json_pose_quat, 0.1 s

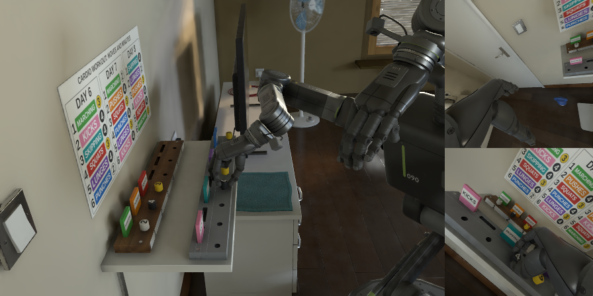R 547 -321 908, 24 -11 -97, 87 -41 26, 17, tips 15 28 124, 24 60 126, 6 60 126, -10 40 66, -22 39 59. L 509 112 1179, 0 0 -100, -100 0 0, 96, tips 15 12 123, 21 -106 124, 4 -106 125, -13 -107 122, -28 -104 102. Base. Camera 1011 503 1501, -44 -77 -46, -85 52 -7
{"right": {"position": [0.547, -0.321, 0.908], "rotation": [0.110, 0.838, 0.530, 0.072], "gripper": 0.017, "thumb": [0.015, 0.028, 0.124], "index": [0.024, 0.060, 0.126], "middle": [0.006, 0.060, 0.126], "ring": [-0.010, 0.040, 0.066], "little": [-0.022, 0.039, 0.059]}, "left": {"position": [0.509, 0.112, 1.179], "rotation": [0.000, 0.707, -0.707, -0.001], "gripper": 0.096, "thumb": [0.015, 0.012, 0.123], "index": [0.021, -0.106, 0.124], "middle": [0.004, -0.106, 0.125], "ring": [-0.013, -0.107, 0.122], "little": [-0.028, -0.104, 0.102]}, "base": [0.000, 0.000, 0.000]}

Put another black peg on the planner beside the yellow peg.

{"right": {"position": [0.547, -0.321, 0.941], "rotation": [0.111, 0.837, 0.530, 0.073], "gripper": 0.000, "thumb": [0.016, 0.042, 0.120], "index": [0.023, 0.054, 0.124], "middle": [0.006, 0.053, 0.122], "ring": [-0.010, 0.040, 0.063], "little": [-0.021, 0.039, 0.057]}}
